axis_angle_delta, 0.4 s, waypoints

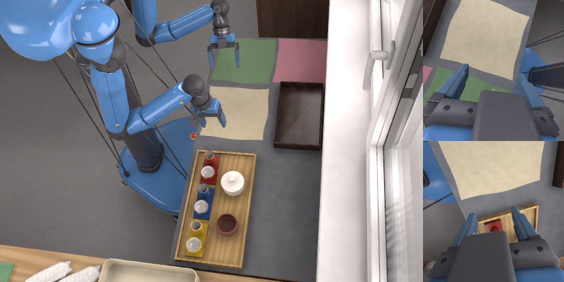R 315 -144 122, 16 0 -99, 99 -4 16, 68. L 318 131 125, 7 -57 -82, -99 -12 0, 94. Base. Camera 646 -1026 1479, -20 50 -84, 98 15 -14

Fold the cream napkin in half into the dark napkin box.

right position: 1.4 1.0 -2.3; rotation: 0.01 0.98 0.19 2.4; gripper: 6.5
left position: 1.2 -0.9 -2.1; rotation: 0.98 0.04 -0.20 8.4; gripper: 8.9
base: 0.0 0.0 0.0
